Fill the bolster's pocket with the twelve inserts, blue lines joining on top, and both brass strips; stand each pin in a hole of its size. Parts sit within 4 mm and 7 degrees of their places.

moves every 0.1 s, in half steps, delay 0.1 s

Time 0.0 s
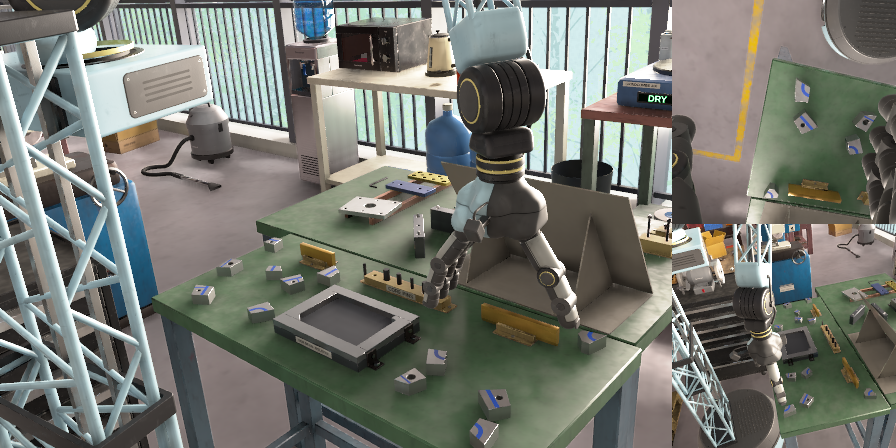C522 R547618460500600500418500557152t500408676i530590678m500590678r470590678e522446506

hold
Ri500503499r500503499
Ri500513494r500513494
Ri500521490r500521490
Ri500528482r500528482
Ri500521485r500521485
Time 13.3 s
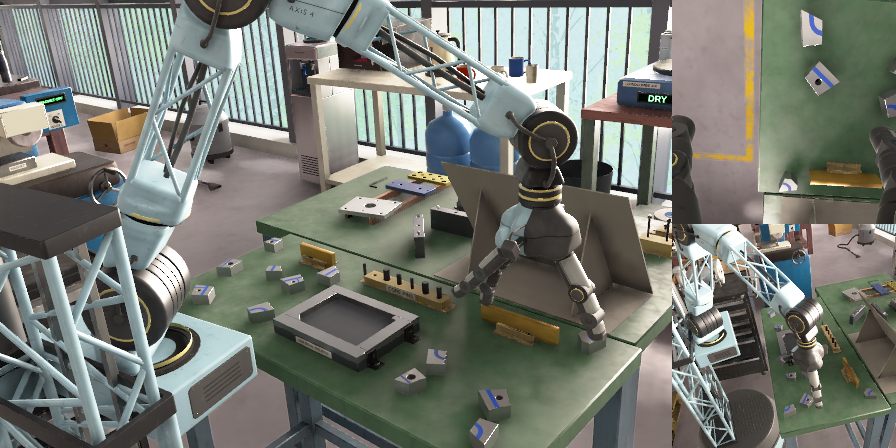C522 R566638485500600500426500568152t500407676i530622659m500590678r470622659e467509486

R502502506500502500500t500504500m500496500
R506506510t500507500m500493500
R514512518500502500500t500510500i500503497m500490500r500503497
R520516526500504500500t500511500m500490500
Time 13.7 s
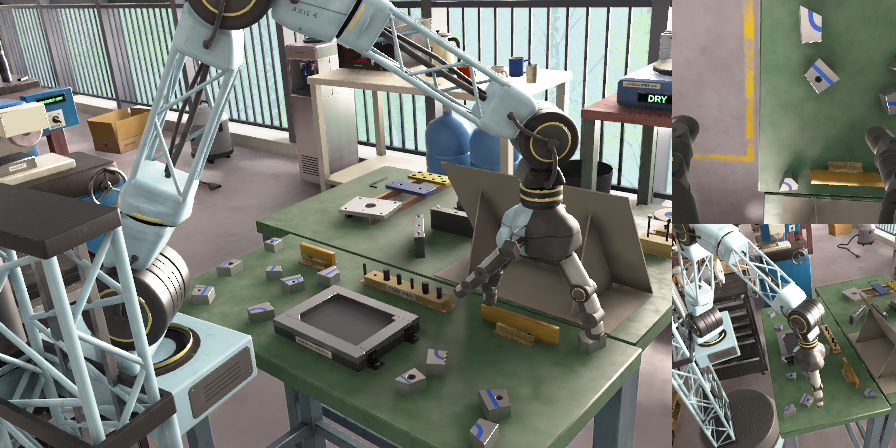C522 R567639487500600500427500568149t500413676i530621660m500585679r470621660e468510486

R527520534501504502500t500510499m500490499
R531524539501504502500t500508499m500489499
R533524543502506499500t500507499m500489499
R530524542502506499500t500506500m500489500
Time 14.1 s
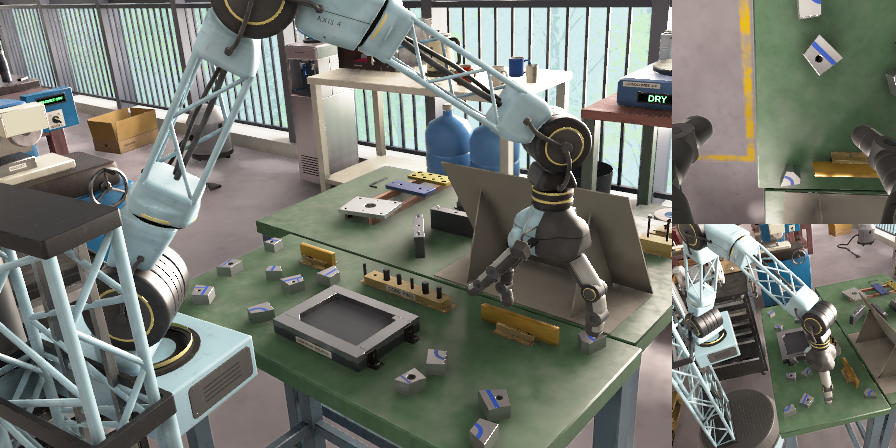C522 R574644496499600501430499571122t500425676i530621661m500570678r470621661e477514489

R530524542502504499500t500507500m500489500
R533526543500504500500t500507500m500489500
R533526543500506500500t500508500m500489500
R533524543502506499500t500509500m500488500
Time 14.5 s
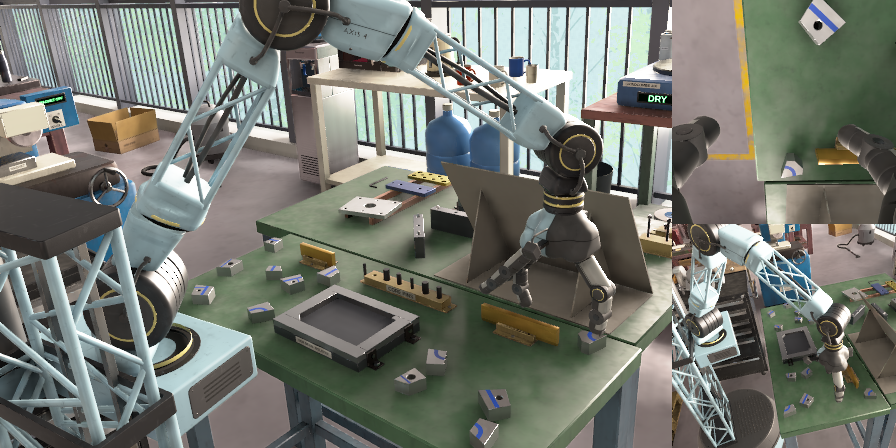C522 R581650505498600501433498574102t500432676i530621661m500557678r470621661e485520493

R532524541503504501500t500509500m500488500
R532524541503504501500t500509500m500488500
R533524543502504499500t500509500m500488500
R533524543502506499500t500509500m500495500
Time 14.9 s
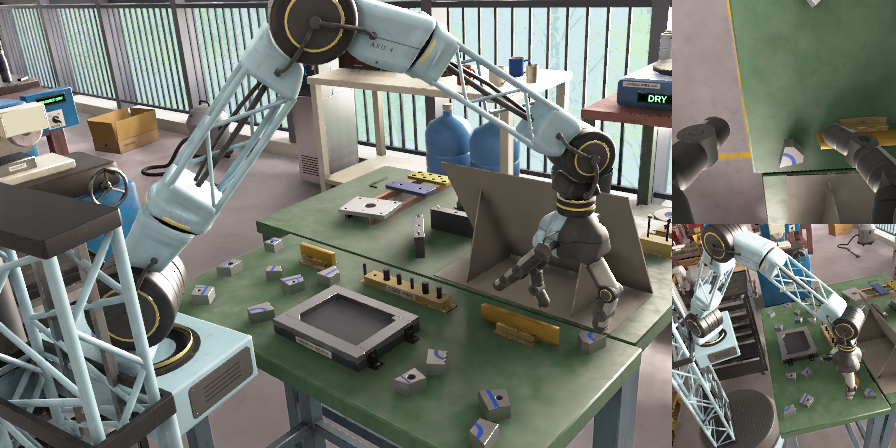C522 R587654513497600502435496576082t500440676i530621661m500545678r470621661e491524496

R533524543502506499500t500509500m500495500
R532526541500504500500t500509500m500497500
R532524541500504500500t500510500
R533524543502506499500t500512500
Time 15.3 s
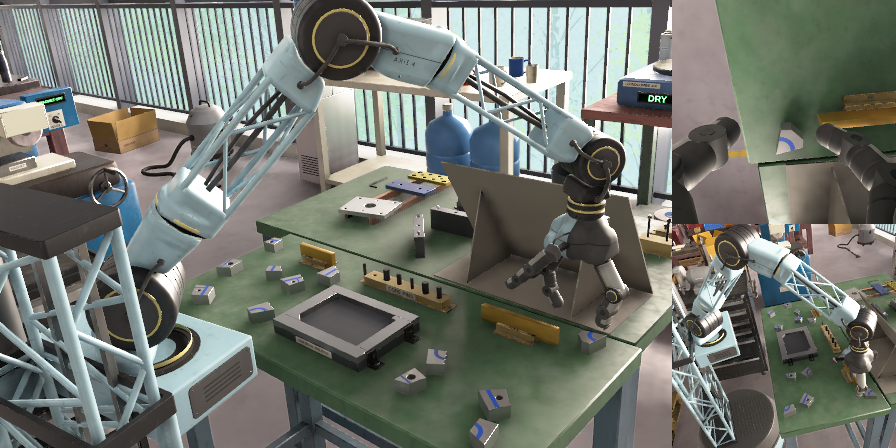C522 R595660524497600503439496579064t500451676i530621661m500538678r470621661e500533501

R530524542502506499500t500503499m500495499
R530524542502504499500t500510498i500501499m500481496r500501499
R528520536502504499500t500501500i500504496m500500501r500504496
R523518529m500503501
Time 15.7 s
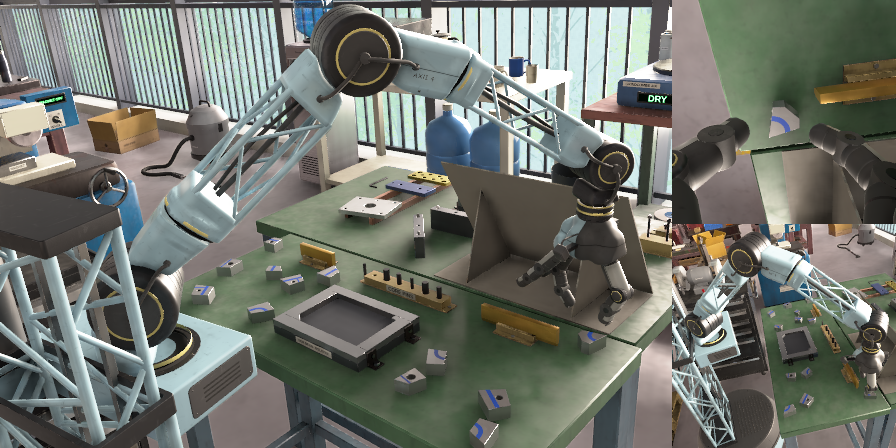C522 R602665533497600504442495581045t500459675i530620662m500527676r470620662e506540506

R515512520500502500500t500501501m500510502
R510506513
R504502505
hold
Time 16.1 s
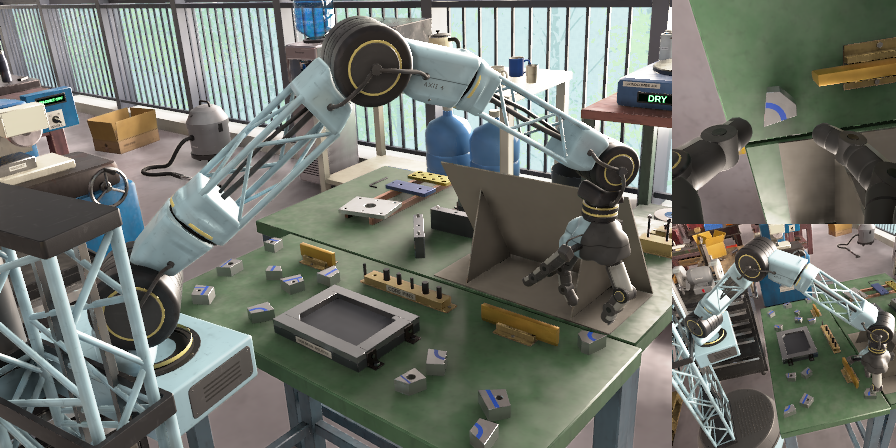C522 R604667536496600504443495582054t500460676i530620661m500537678r470620661e508543508

hold
R500506500502502499500
R500516500501504497500
R499530498
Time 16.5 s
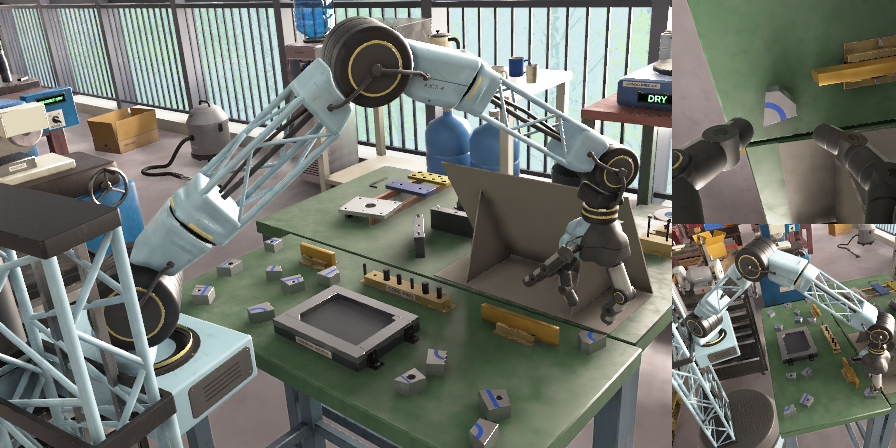C522 R604668536497600505444494582053t500460676i530620661m500537678r470620661e508543507

R500536500
R500530500
R500520500
hold
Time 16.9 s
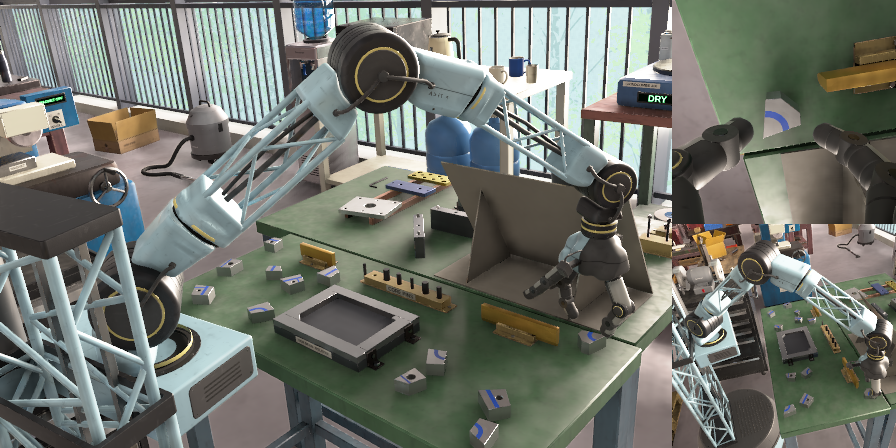C522 R604675536498600505444495583053t500460676i530620661m500537678r470620661e511546508

hold
hold
R498508501501500502500
R500520500
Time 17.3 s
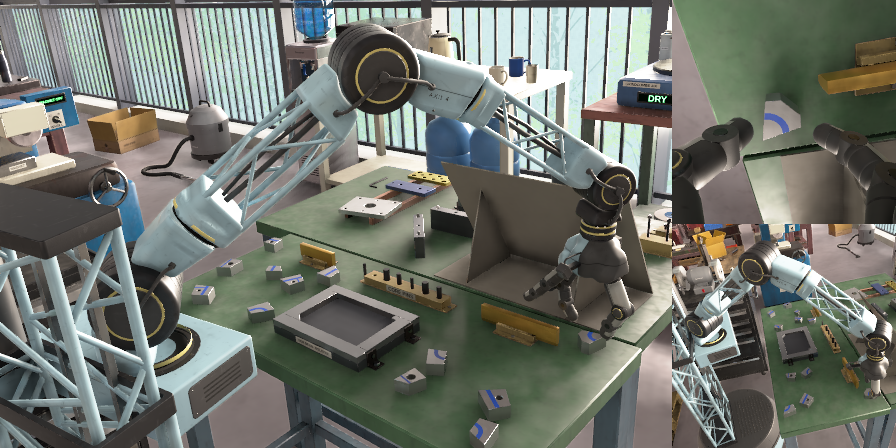C522 R604676536497600505444495583053t500460676i530620661m500537678r470620661e511546508

R500530500
R500532500500502500500t500502500m500499500
R498524501t500505500m500495500
R500516500500500500500
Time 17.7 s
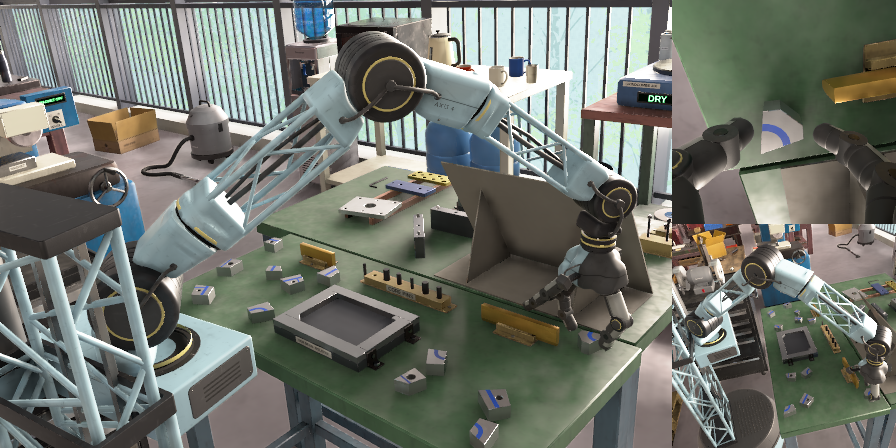C522 R604683536497600505445494583051t500462676i530620661m500536678r470620661e513550508

Rt500505500m500495500
Rt500505500m500495500
Rt500505500m500495500
Rt500505500
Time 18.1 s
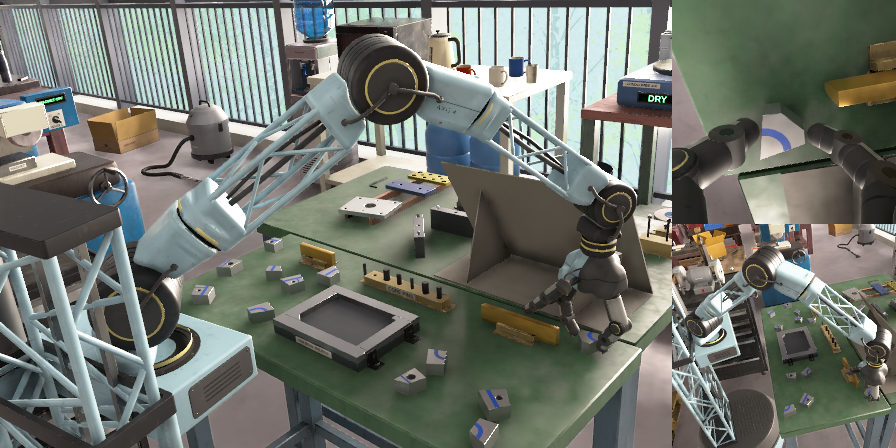C522 R604683536497600505445494583039t500467676i530620661m500530678r470620661e514550508

Rt500505500m500496500
Rt500500499m500499500
Rt500508497i500503497m500487496r500503497
Rt500517494i500499500m500474490r500499500
R500498500t500524491i500496503m500465484r500496503
R498488501i500494504m500466486r500494504
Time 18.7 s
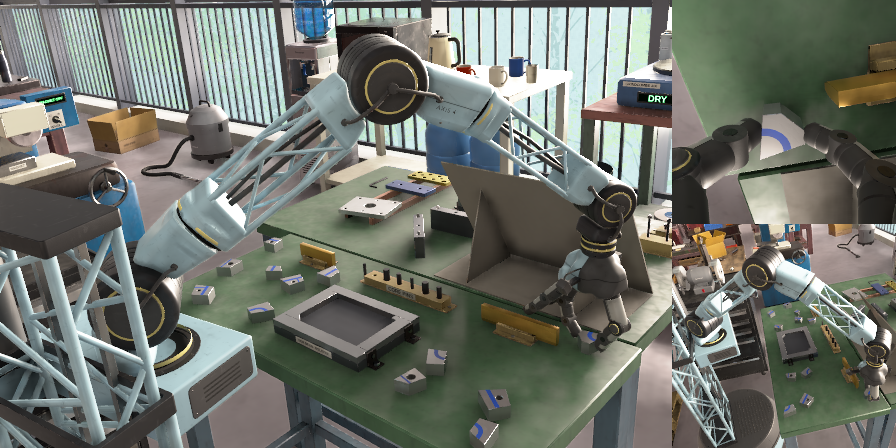C522 R604683536497600505445494583033t500470675i530617664m500526677r470617664e514550508

R494474502t500524492i500495503m500466486r500495503
R479450507i500497502r500497502
R459430511
R434426519t500523492i500502498m500466485r500502498
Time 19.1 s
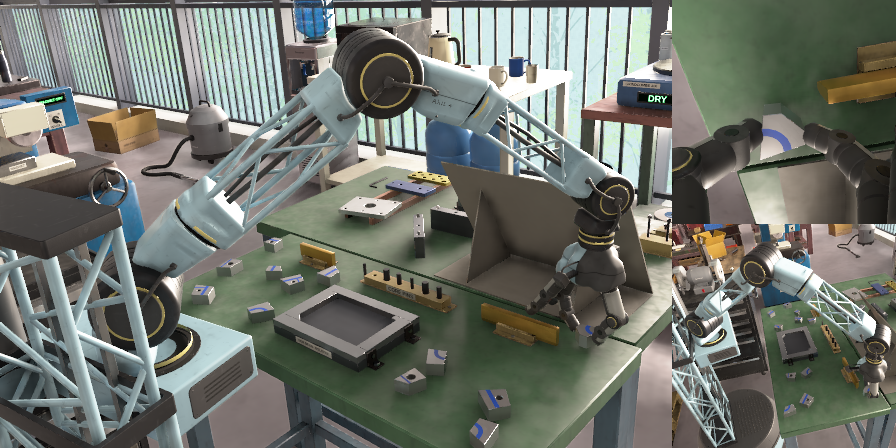C522 R601676537497600505445494583032t500471675i530606672m500526677r470606672e508542508

R411436526500498500500
R394458531e424428516
R382476534
R378490535
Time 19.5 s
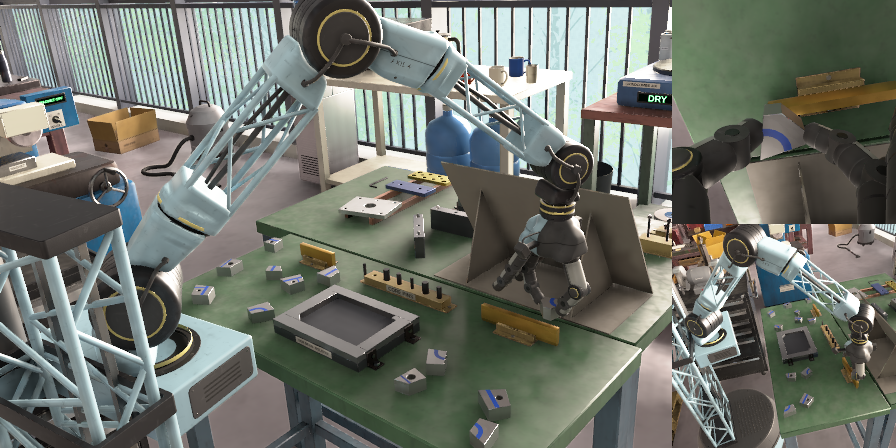C522 R580665542498600505444494583032t500471675i530602674m500526677r470602674e491526510

R378494535499498503500
R379496537
R381498537501498502500
R380496535501498502500
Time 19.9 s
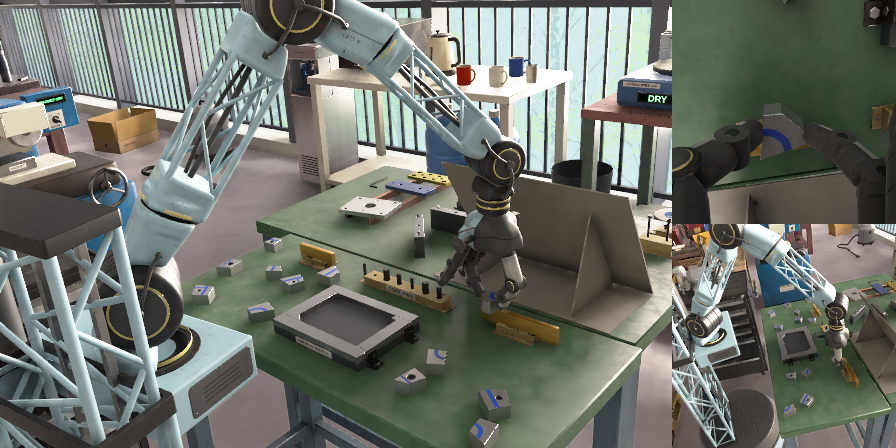C522 R553665550497600505443495582032t500471675i530602674m500526677r470602674e476516512

R380496535
R379496537
R378496535501498502500
R380496535
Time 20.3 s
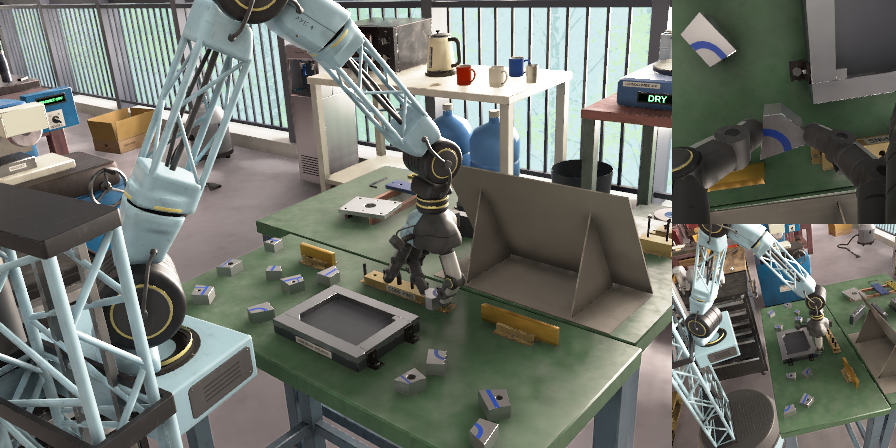C522 R530664556497600505443495582032t500471675i530602674m500526677r470602674e465510513

R380496535499498503500
R381496537
R380498535501498502500
R382500534
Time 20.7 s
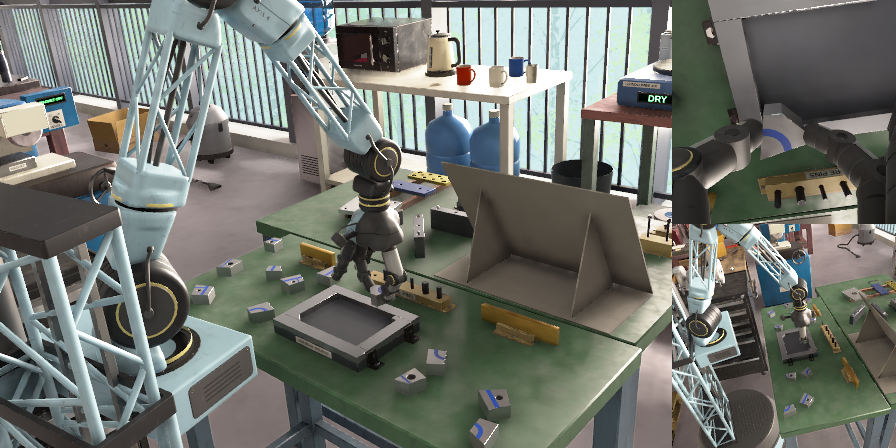C522 R500664564497600504442495581032t500471675i530602674m500526677r470602674e448504513

R386504532501498502500
R400510531
R419512525
R446510516
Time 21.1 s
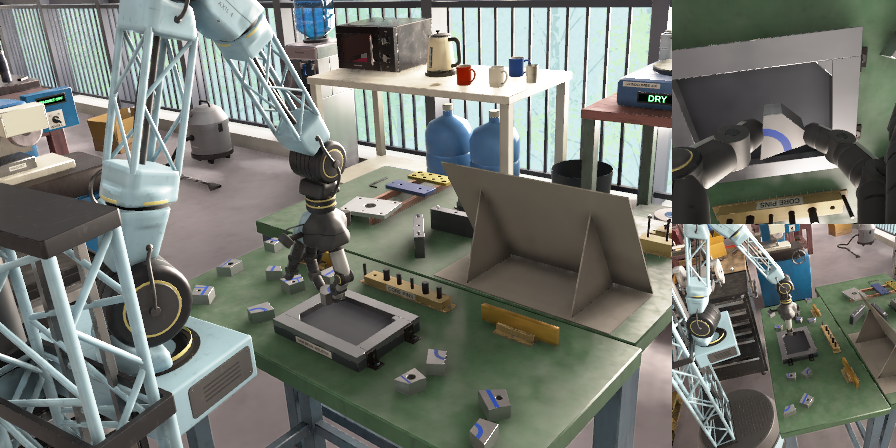C522 R476666570497600505441495580032t500471675i530602674m500526677r470602674e439502515

R467506509
R484502504
hold
hold
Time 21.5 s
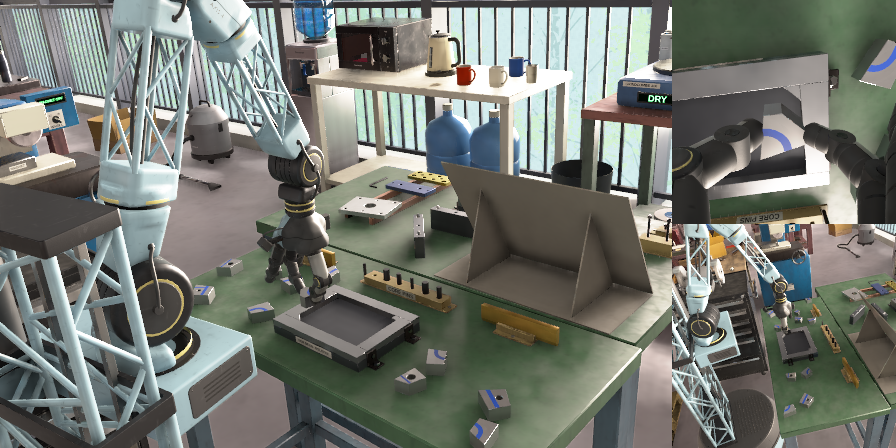C522 R470667572497600505441494580032t500471675i530602674m500526677r470602674e438502516

hold
R497508499500496500500
R495518498499494498500
R496532500
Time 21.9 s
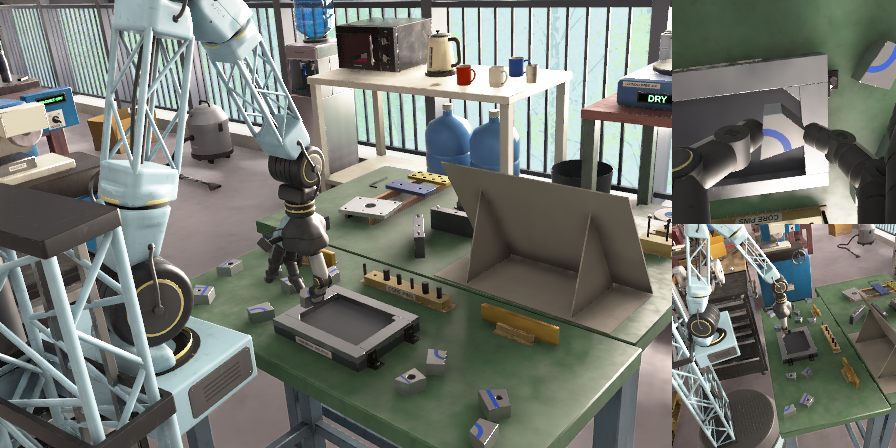C522 R470669572496600505439494579032t500471675i530602674m500526677r470602674e440502517

R498540501
R498536501
R494524500
R493510499
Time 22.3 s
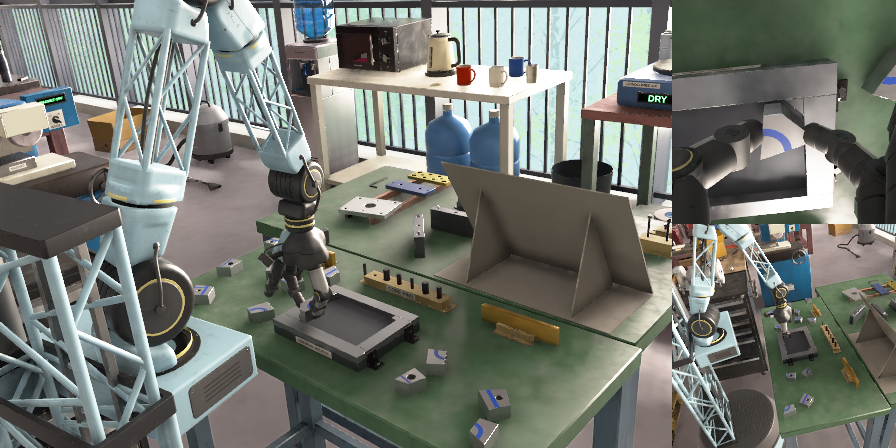C522 R469677572497600504439495579032t500471675i530602674m500526677r470602674e446505523

R496502500
hold
hold
R498500501t500517495i500505497m500473490r500505497
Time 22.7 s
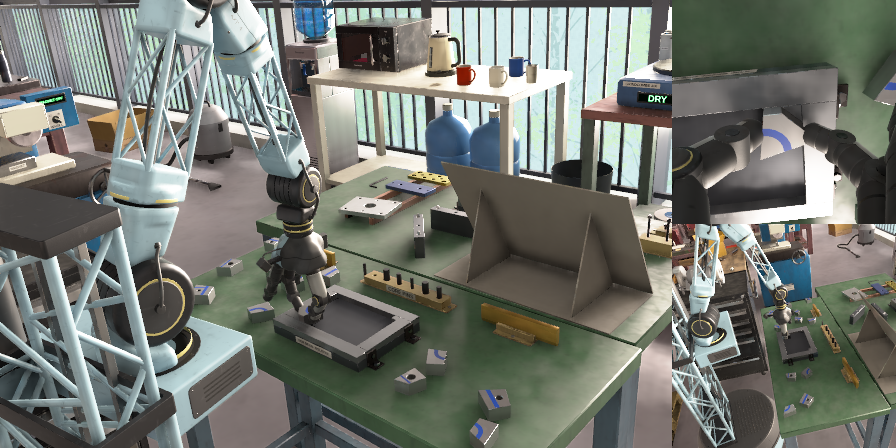C522 R468678572497600504439495579032t500471675i530602674m500526677r470602674e446506524

Rt500506498i500502499m500491497r500502499
Rt500500499i500501500m500501500r500501500
Rt500500499
Rt500500499i500499501m500501500r500499501
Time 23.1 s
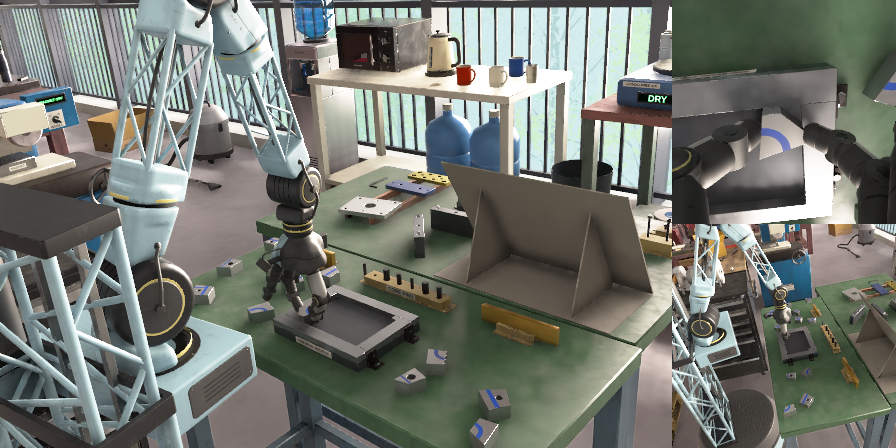C522 R468678572497600505439495579036t500468675i530603674m500527677r470603674e446506524

Ri500499501m500501500r500499501
Rt500498500i500504498m500504500r500504498
Rt500497500m500505500
Rm500506500
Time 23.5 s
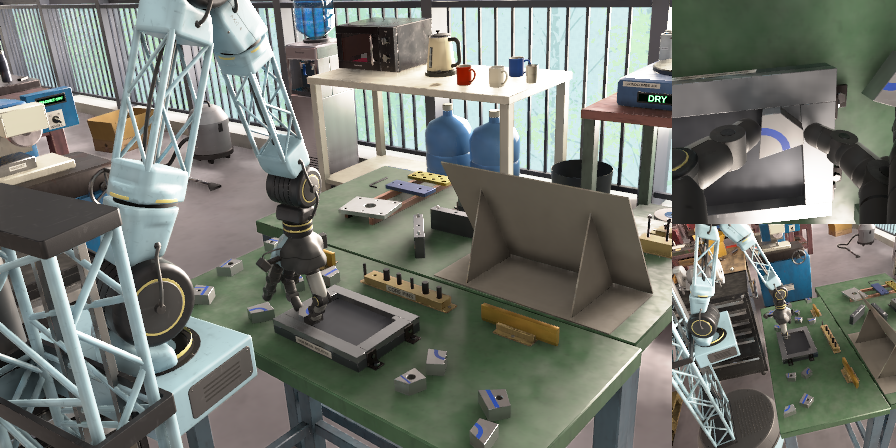C522 R468678572497600504439495579040t500467675i530604673m500530677r470604673e446506524

Rm500502500
Ri500509494r500509494
Ri500510493r500511493
R501496497i500516488m500500501r500516488
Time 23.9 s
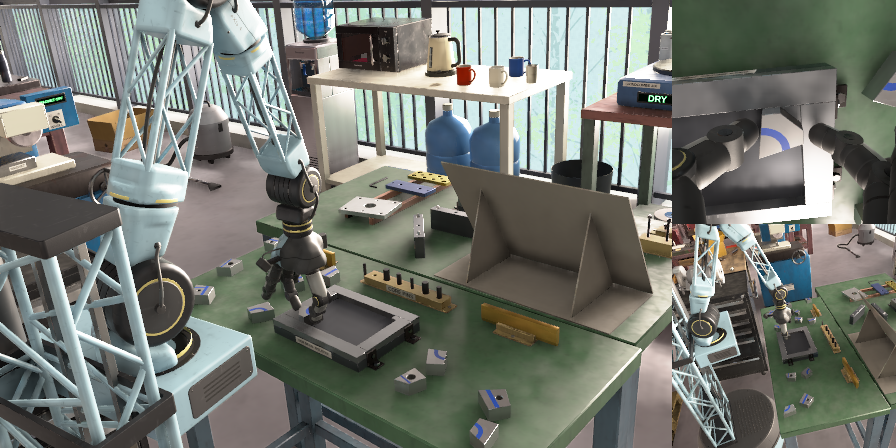C522 R468678572497600504439495579044t500465675i530610669m500533677r470610669e446506524

R501486497i500511491r500511491
R504474494500498500500t500497501i500508494m500503501r500509493
R519456483500494500500t500494501i500505496m500506500r500508493
R534444468500488500500i500505496r500508493
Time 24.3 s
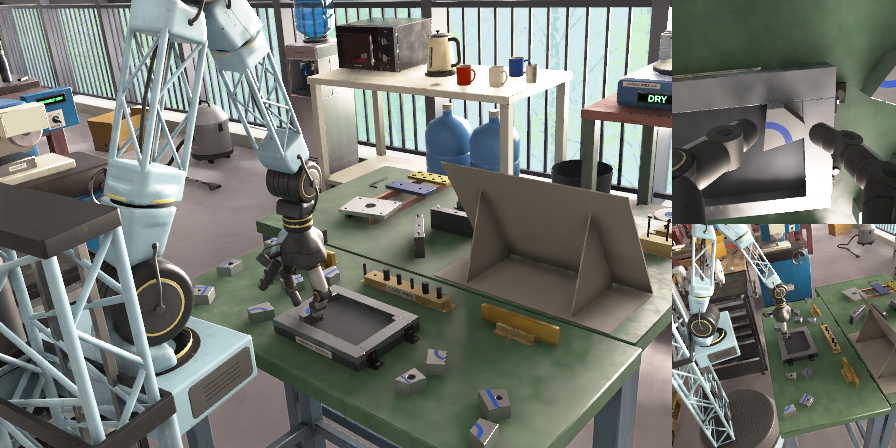C522 R470672570497600504437495578048t500463676i530618663m500535678r470619662e442503518

R554454447500482500500i500505496r500505496
R571474431498478501500i500505495r500503497
R584490422498474501500
R590496415500470500500i500504496
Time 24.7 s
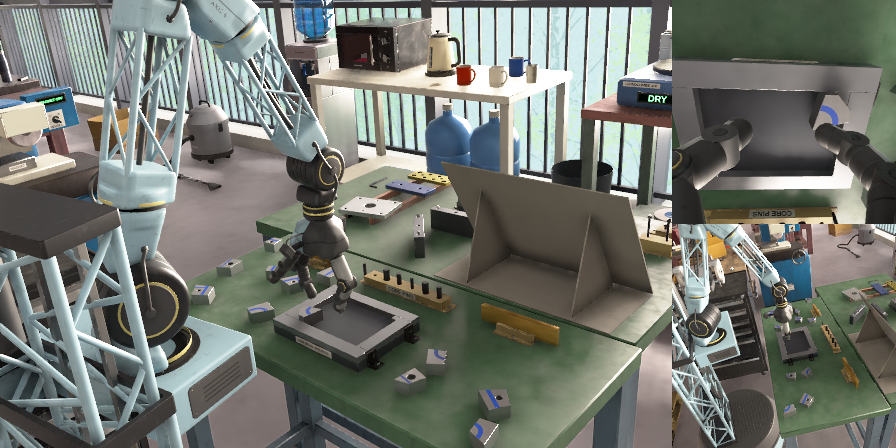C522 R485665556496600504425494566056t500460676i530621660m500539678r470624658e441501508

R592500410500470500500
R594502409497470499500
R593502411497470499500
R593502411499470498500i500505496
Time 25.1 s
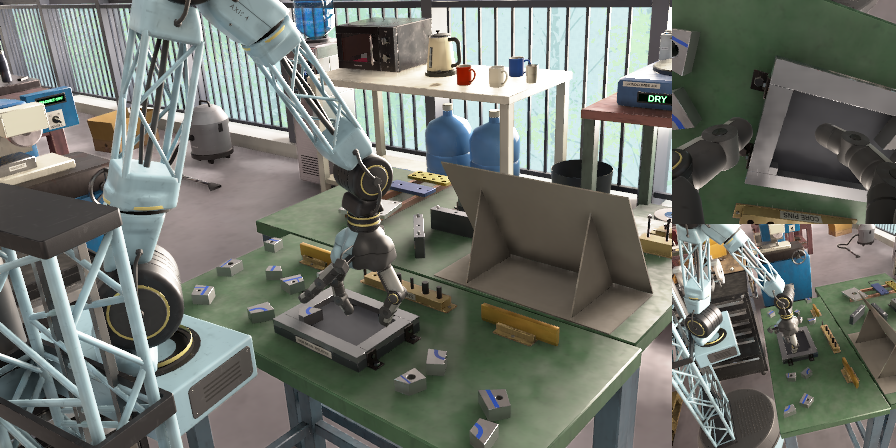C522 R505665538494600503412494547056t500459676i530621660m500539678r470625657e450503502

R592502410499470498500
R592502410497470499500
R592502410497470497500i500501499
R593504411498470496500
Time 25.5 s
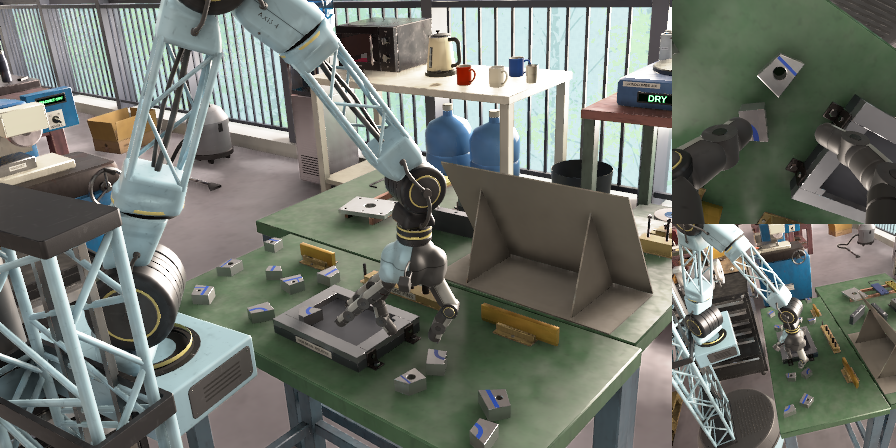C522 R526665518494600502403494525056t500459676i530625656m500539678r470625657e461506495

R591512412499470498500e559526471
R590524415499472498500
R580540426499476498500
R563550439497480499500
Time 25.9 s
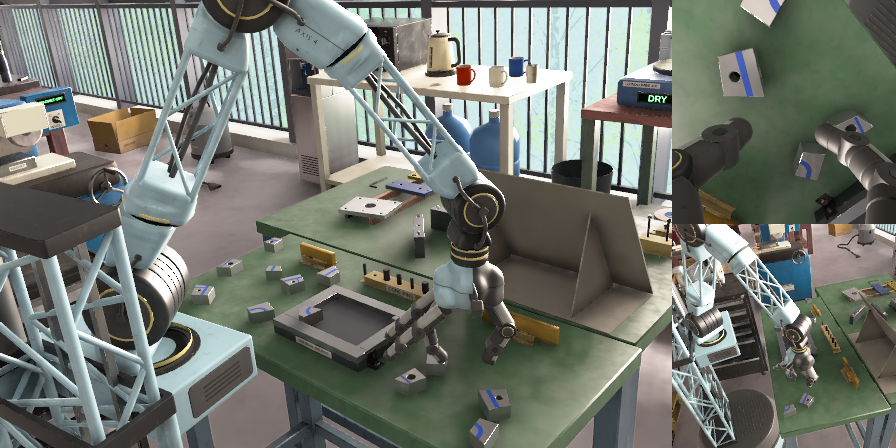C522 R545670500494600501400494504056t500459676i530625656m500539678r470625657e475513487

R543542458497486499500
R526528478498492496500e529522475
R511512491498496496500
R503504497
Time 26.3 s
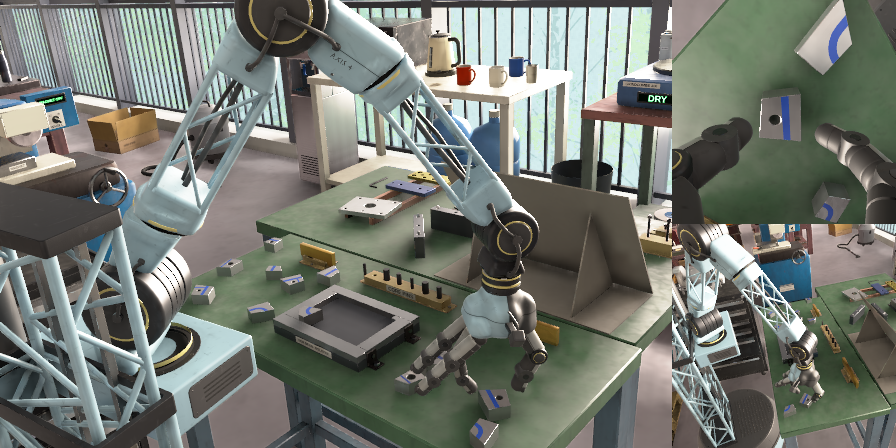C522 R552677494495600500400495496056t500459676i530625656m500539678r470625657e483519482

hold
hold
R498508501
R499518503502502499500e509508485
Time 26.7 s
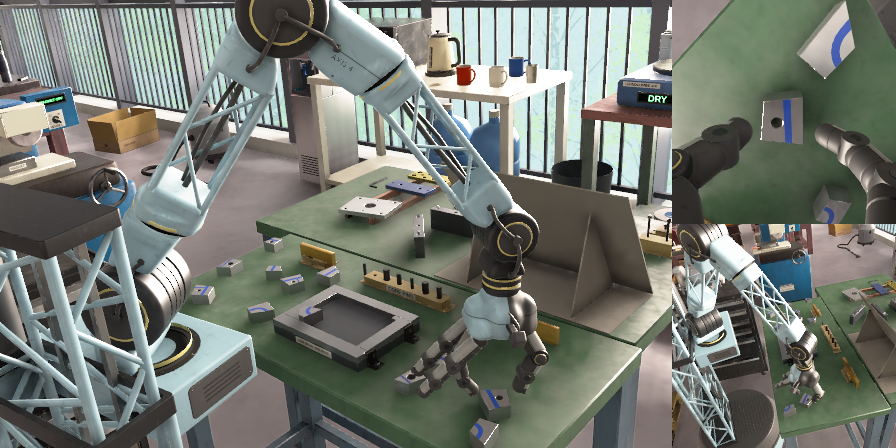C522 R552677494495600500400495496056t500459676i530625656m500539678r470625657e483519482

R499526503e516514476
R500530500t500502500m500498500e520518474
R498524501t500506500m500495500e517514478
R498512501e508508484
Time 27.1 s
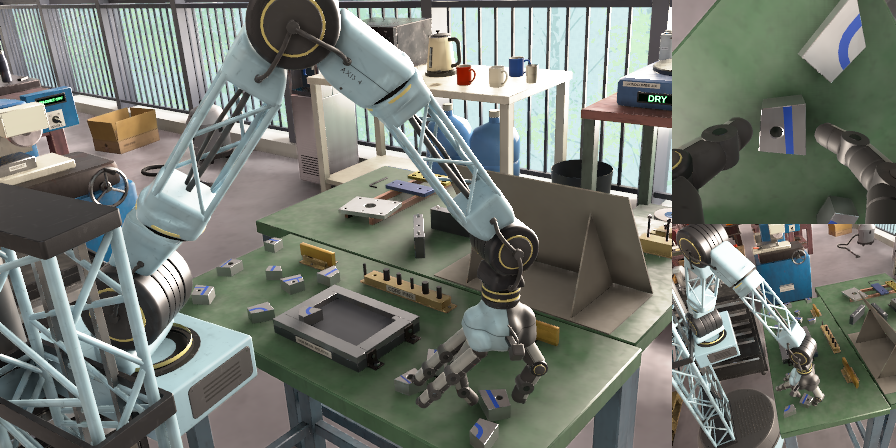C522 R552683494495600501400495497053t500461676i530625656m500537678r470625657e487522477

R500502500t500506500m500495500e503504486
Rt500506500m500495500e501504487
Rt500506500m500495500
Rt500506500m500495500e501504487
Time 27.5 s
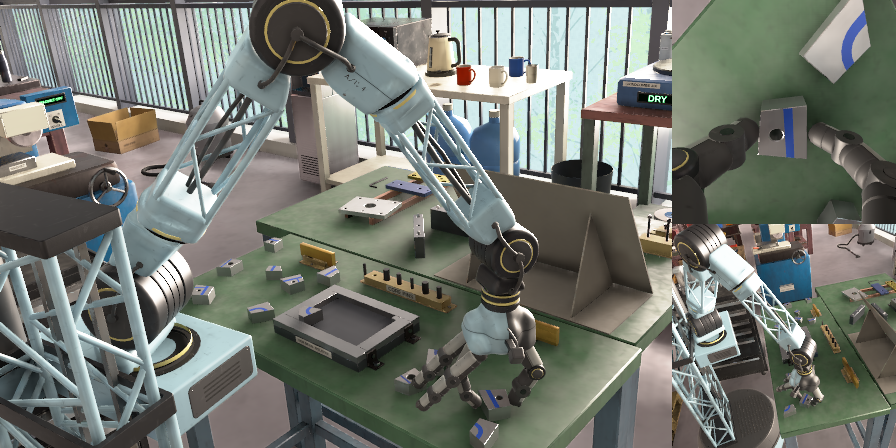C522 R552684494495600501400495497041t500467676i530625656m500531678r470625657e487523475

Rt500500499m500495500
Rt500506498i500498501m500492498r500499501
Rt500514495i500495504m500478493r500494505
Rt500524492i500493506m500467487r500493506
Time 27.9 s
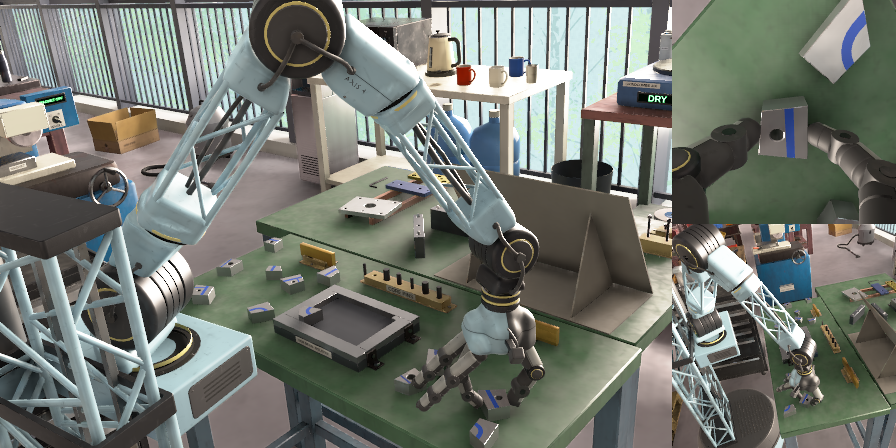C522 R552684494495600501400495497038t500468676i530623658m500529678r470624658e488523473

R500498500t500525491i500492506m500465485r500493506
R498488501t500526491i500492506m500465485r500492506e490496487
R495472504i500492506r500492506e479490476
R483448516500496500500t500525491i500492505r500492506e461478473
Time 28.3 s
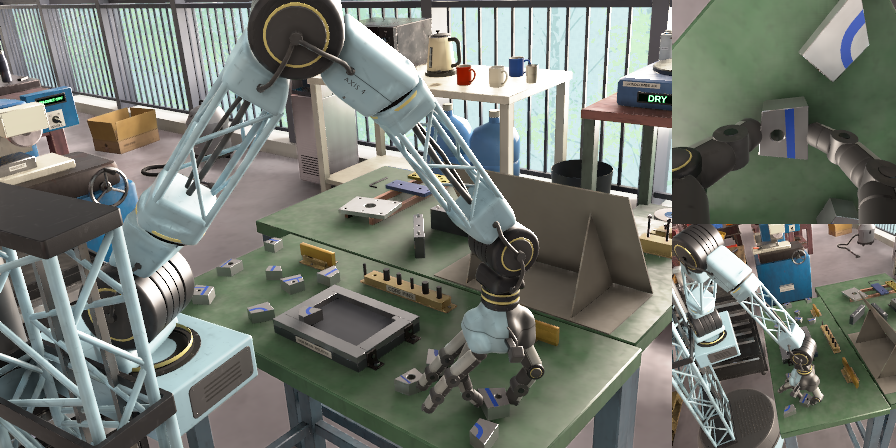C522 R551681495495600501400495497036t500470676i530614665m500529678r470614665e486522471

R466426534500490500500i500492505m500464485r500492505e443462489
R446424553500486500500i500492505r500492505
R428436571500482500500i500492505r500492505
R415462583500478500500i500492505r500492505
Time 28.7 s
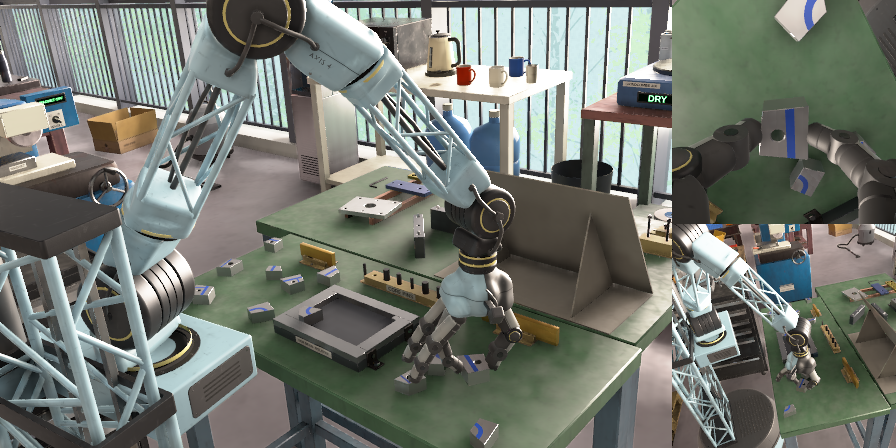C522 R540667505496600500401496487035t500470676i530605671m500529678r470605671e472513473

R409480590501476502500i500491504
R408492592501476502500
R408496592501476502500i500495502r500499500
R406498591501476502500
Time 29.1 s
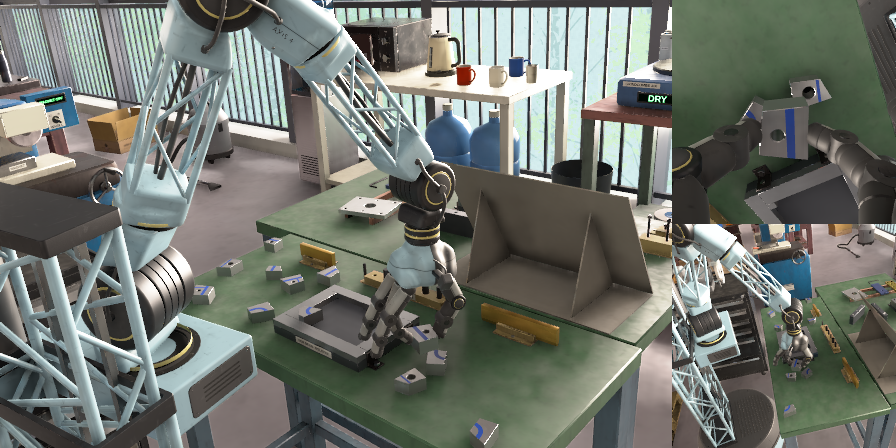C522 R519665525496600499405496469035t500470676i530596675m500529678r470599675e462507482

R408496592501476502500
R408496592503476501500r500498501
R408498592503476501500
R408500590501476502500
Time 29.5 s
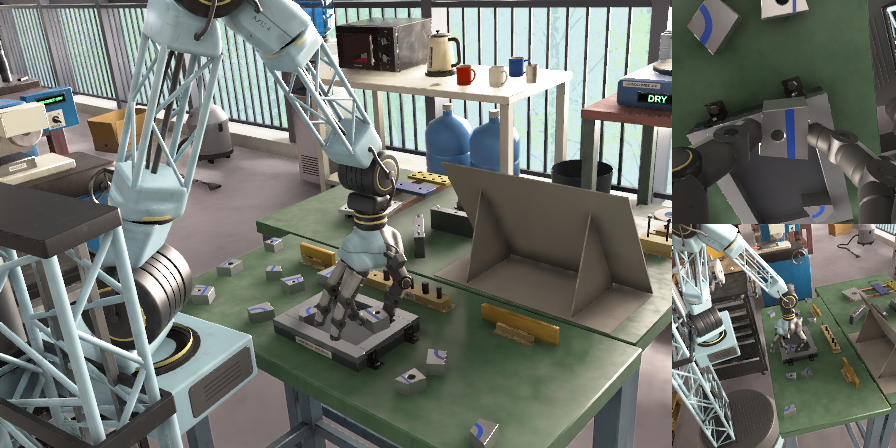C522 R499665544497600498412496452035t500470676i530595676m500529678r470598675e456504491

R411504589501476502500
R423510580501478502500
R434514566501482502500
R456512546503488501500
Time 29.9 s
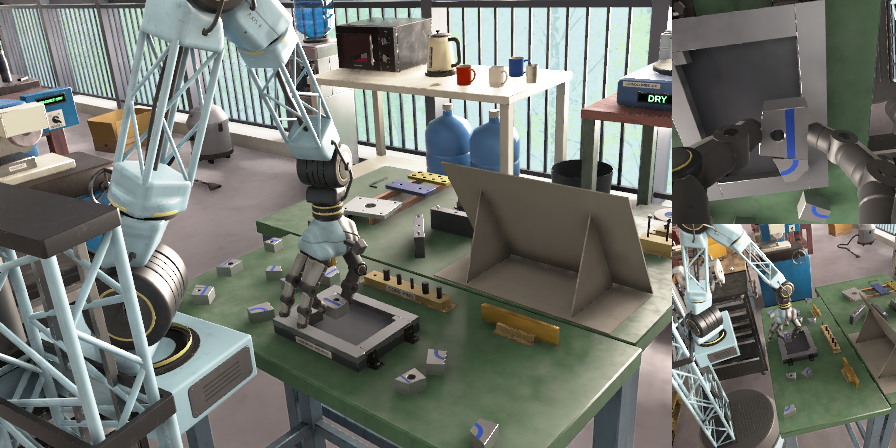C522 R481667560497600497421496438035t500470676i530595676m500529678r470597676e456505500

R473506529503494501500
R488500514
hold
hold
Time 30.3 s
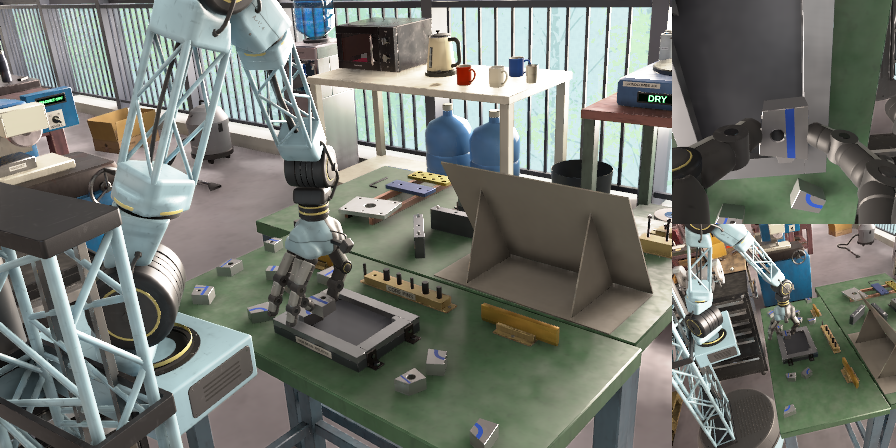C522 R477668564497600498423496436035t500470676i530595676m500529678r470597676e457505503

hold
R501506497498498501500
R500516496
R501530497498498501500
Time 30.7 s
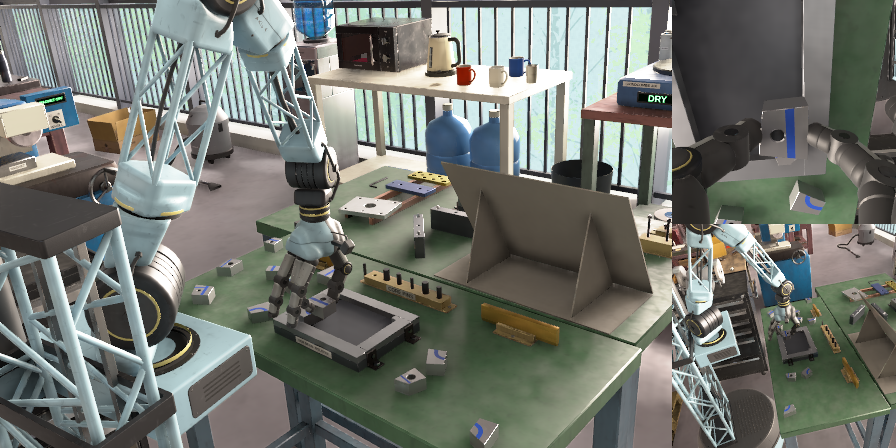C522 R477670564496600497424495436035t500470676i530595676m500529678r470597676e460506504

R499536498
R496530500
R493520499
R493510499
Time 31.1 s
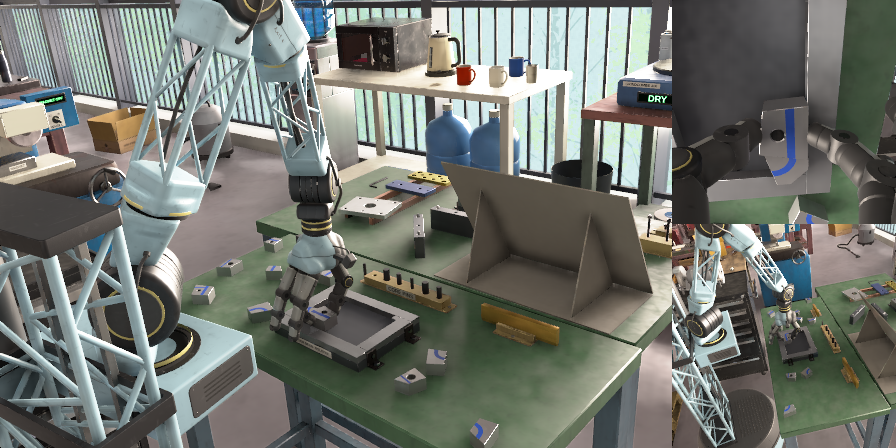C522 R477677564496600496424495435035t500470676i530595676m500529678r470597676e466510508

R496502500
hold
R498498501
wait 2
R497500499t500519494m500472489r500499500
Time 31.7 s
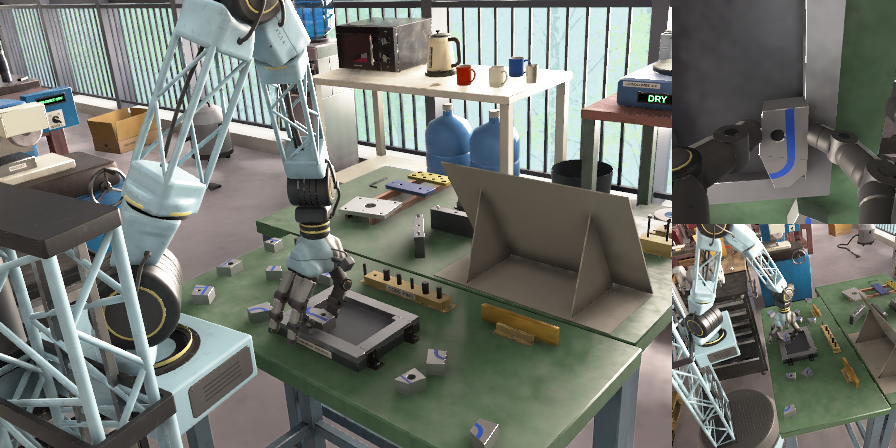C522 R476678564496600496424495435035t500470676i530595676m500529678r470597676e466510508

Rt500506498m500490497r500499500
Rt500499500m500500501r500501500
R500500500m500501500r500501500
hold
Rt500501500m500502500
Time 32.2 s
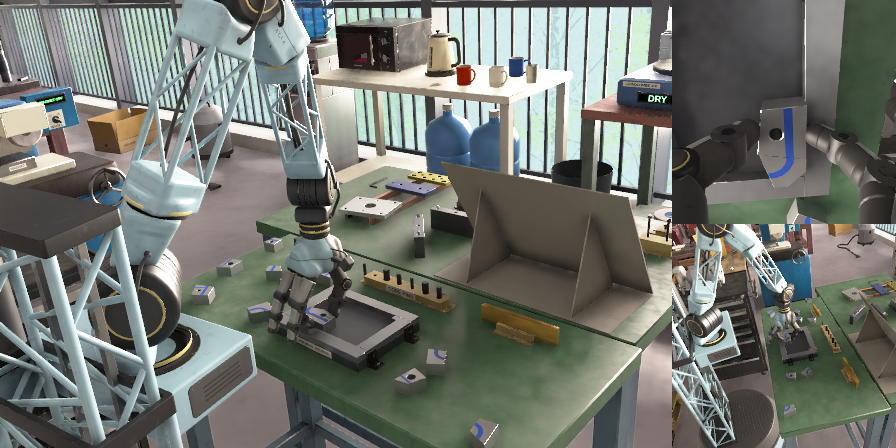C522 R476678564496600496424494435039t500467676i530595676m500529678r470597676e466510509

Rt500498499m500503500
Rt500496499i500510495m500506500r500509495
Rt500495499i500517491m500507500r500515491
Ri500517491r500516490
Rt500499500i500516489m500504500r500515490
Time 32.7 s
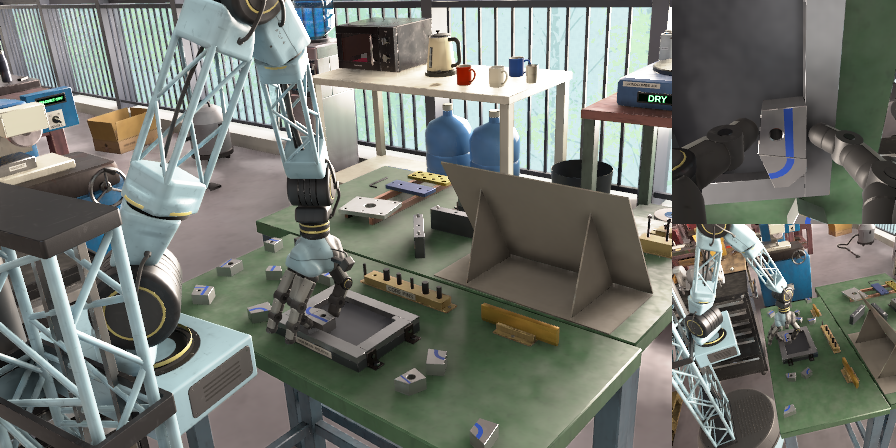C522 R476678564496600496424495435049t500463675i530606670m500535678r470607670e466510509

Ri500514489m500500501r500514490
R500496500i500511491m500498500r500511491
R498484501500502500500
R498470505500506500500i500504497
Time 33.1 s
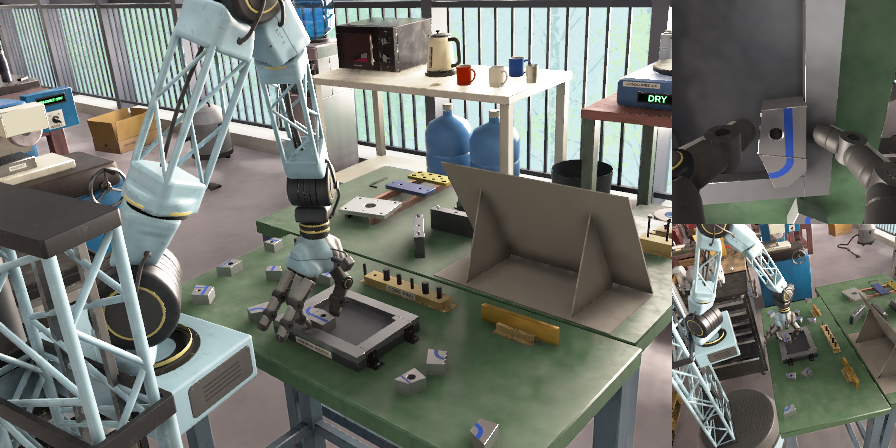C522 R476677564496600496424495435050t500463675i530622659m500536678r470621660e465509508

R494452518500516500500t500504501m500496500
R492444532499530498500t500507501m500492500
R485456552501548497500t500510500m500490500
R480476567502560499500t500506499i500498502m500491498r500502498
